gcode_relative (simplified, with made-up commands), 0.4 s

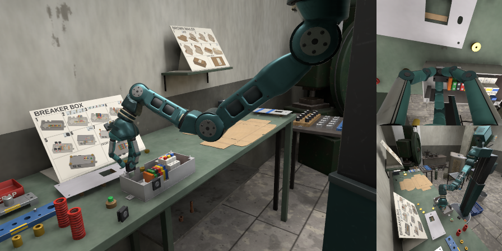R 470 401 87, -1 0 -100, -4 -100 0, 17, tips 0 -17 151, 13 7 151, -16 9 151. Base. Camera -351 553 433, 87 -42 -27, -44 -89 -6

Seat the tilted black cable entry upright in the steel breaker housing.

G91 G1 X-0.1 Y0.3 Z-6.4 A0.0 B0.0 C0.0 S1.7
M100 (middle) -1.8 0.9 1.2
